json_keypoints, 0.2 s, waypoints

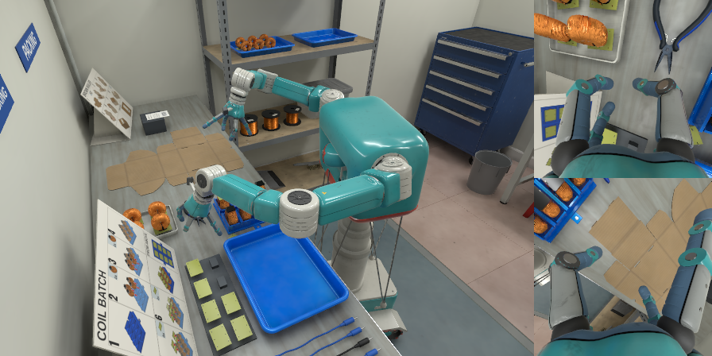R 502 -195 1007, 36 10 -93, 27 -96 0, 75, tips 0 -44 123, 96 0 108, 0 44 123, -96 0 108. L 654 144 872, 43 -16 -89, -36 -93 0, 39, tips 0 27 123, 26 0 123, 0 -26 123, -102 0 103. Base. Camera 510 957 1604, -11 -81 -58, -99 15 -2
{"right": {"points": [458.2, -206.7, 1118.3, 488.9, -149.0, 1007.0, 514.7, -240.8, 1007.4], "thumb": [0.0, -44.3, 123.1], "index": [96.4, 0.0, 108.3], "middle": [0.0, 44.5, 123.1], "ring": [-96.2, 0.0, 108.4]}, "left": {"points": [602.4, 164.1, 979.1, 642.8, 116.7, 872.3, 664.5, 172.1, 872.5], "thumb": [0.0, 26.5, 122.9], "index": [26.4, 0.0, 123.2], "middle": [0.0, -26.4, 122.8], "ring": [-101.6, 0.0, 103.1]}, "base": [0.0, 0.0, 0.000]}

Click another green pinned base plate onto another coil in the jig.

{"right": {"points": [458.1, -206.5, 1118.4, 488.7, -148.7, 1007.0, 514.7, -240.9, 1007.4], "thumb": [0.0, -44.5, 123.1], "index": [96.3, 0.0, 108.4], "middle": [0.0, 44.4, 123.2], "ring": [-95.8, 0.0, 107.7]}, "left": {"points": [592.0, 167.7, 967.2, 626.3, 120.1, 858.3, 649.9, 174.9, 858.1], "thumb": [0.0, 26.2, 123.0], "index": [26.7, 0.0, 123.3], "middle": [0.0, -26.7, 122.9], "ring": [-101.8, 0.0, 103.0]}}
